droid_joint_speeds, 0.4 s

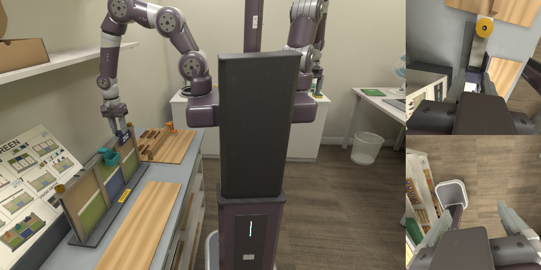R joints 35 15 20 124 0 20 -35, 296 -355 333, 0 0 -100, 0 -100 0, 94. L joints 85 26 34 99 0 20 -94, 92 540 265, 0 0 -100, -16 -99 0, 34. Torso joints 913. Base. Camera -779 144 683, 88 3 -47, 0 -100 -5

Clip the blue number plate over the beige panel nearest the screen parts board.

[0.00, 0.00, 0.00, 0.00, 0.00, 0.00, 0.00, 0.00, 0.01, 0.07, 0.02, -0.04, 0.00, -0.05, -0.01, 0.74, 0.000, 0.000, 0.000, 0.000]
